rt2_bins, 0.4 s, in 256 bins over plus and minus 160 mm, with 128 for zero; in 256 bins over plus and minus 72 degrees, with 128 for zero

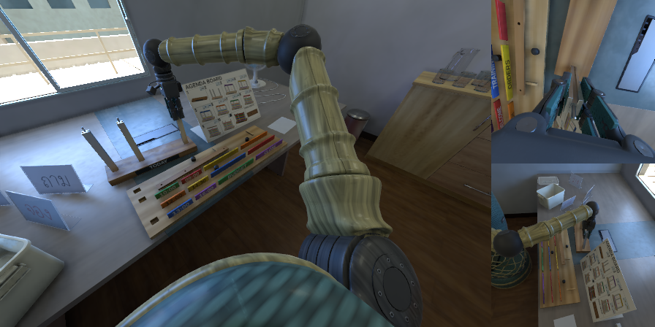R 855 -206 193, 0 0 -100, 100 2 0, 19. Camera 117 -49 545, 58 -43 -69, -59 -81 0

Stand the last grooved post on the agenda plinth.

0 128 128 130 129 128 128 177
